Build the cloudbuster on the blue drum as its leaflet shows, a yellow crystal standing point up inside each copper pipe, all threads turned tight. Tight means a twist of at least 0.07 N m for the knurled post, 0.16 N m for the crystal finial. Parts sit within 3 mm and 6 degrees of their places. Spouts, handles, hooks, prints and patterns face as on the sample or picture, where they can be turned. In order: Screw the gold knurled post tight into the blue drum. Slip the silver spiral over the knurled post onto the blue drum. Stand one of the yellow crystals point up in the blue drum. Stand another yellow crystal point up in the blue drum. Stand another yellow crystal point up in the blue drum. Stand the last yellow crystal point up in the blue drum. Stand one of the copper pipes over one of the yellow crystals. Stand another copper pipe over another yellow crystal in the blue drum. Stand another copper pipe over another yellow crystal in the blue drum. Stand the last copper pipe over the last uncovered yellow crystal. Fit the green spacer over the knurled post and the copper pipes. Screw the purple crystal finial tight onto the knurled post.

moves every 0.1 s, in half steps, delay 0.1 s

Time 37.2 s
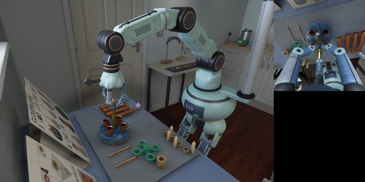C525 R478586396500600500517500598011t500487646i511507646m488507647e547507446

R500498500500528500500
R500498500500528500500
R500498500500526500500
R500498500499526502500
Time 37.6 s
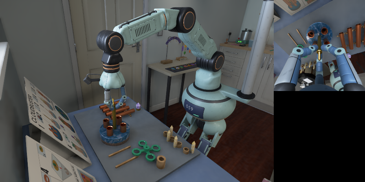C525 R478586396500600500537499593010t500487646i511507646m489507646e546507446

R500498500499528502500
R500498500500528500500
R500498500500526500500
R500498500500526500500
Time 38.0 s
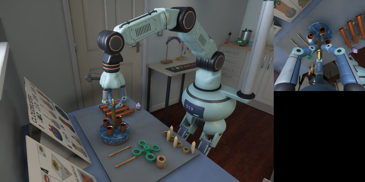C525 R478586396500600500555500583010t500487646i511507646m489507646e547506446

R500498500500516500500
hold
hold
Rt500509495i487493492m513492492
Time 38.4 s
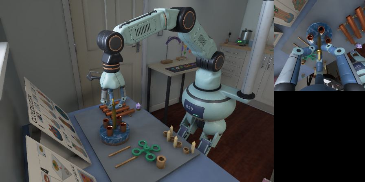C525 R478586396500600500565500576011t500487646i511507646m488507647e547507446

Rt500503499i495498498m505497498
Rt500499500i501500500m499501500
R500498500t500497500i503502500m497502500
Rt500495500i504502500m496502500
Rt500492500i506503500m494503500
Rt500494500
Rt500497500m497502500
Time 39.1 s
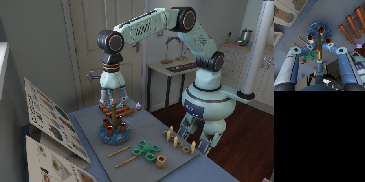C525 R478586396500600500565500576023t500480647i516510646m483510647e547506446

R500500500500492500500
R500500500500454500500
R500500500500414500500
R500500500500394500500
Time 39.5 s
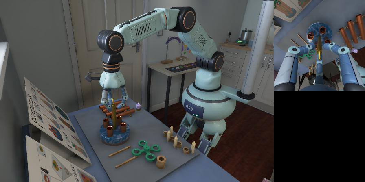C525 R478586396500600500545500589027t500479647i518511647m481511647e547506446

R500500500500390500500
R500500500500390500500
R500500500500390500500
R500500500502390501500
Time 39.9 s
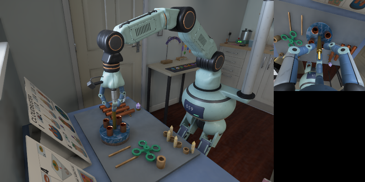C525 R478586396500600500465500594027t500479647i518511647m481511647e547506447

R500500500502392501500
R500500500500392500500
R500500500501390498500
R500498500501388498500
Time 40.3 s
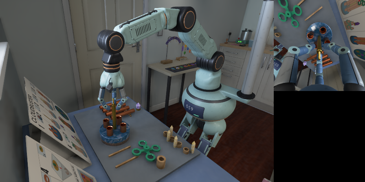C525 R478586396500600500408500538027t500479647i518511647m481511647e547506447

R500500500500388500500
R500500500500392500500
R500500500502390501500
R500500500502390501500
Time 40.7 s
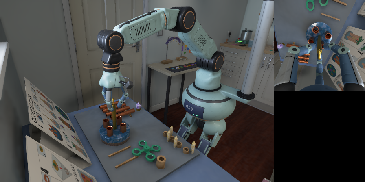C525 R478586396500600500409500458027t500479647i518511647m481511647e547506447

R500500500500390500500
R500500500500390500500
R500500500500388500500
R500500500502390501500
